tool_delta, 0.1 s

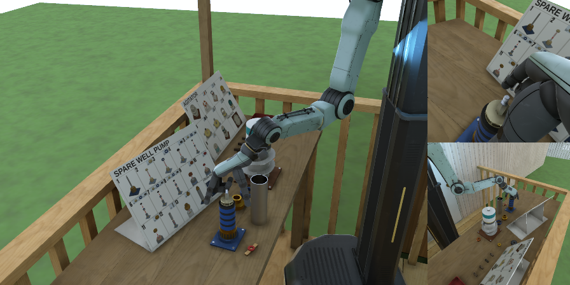R 6 832 1067, -5 94 -34, -99 -1 12, 79, tips 20 -11 148, 20 123 149, 8 52 89, -13 49 79. Base. Camera 994, -2 50 87, 100 4 0

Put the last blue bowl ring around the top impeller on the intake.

R500500500500500500502t499499500i500500499m500500500r500500501 B500500500
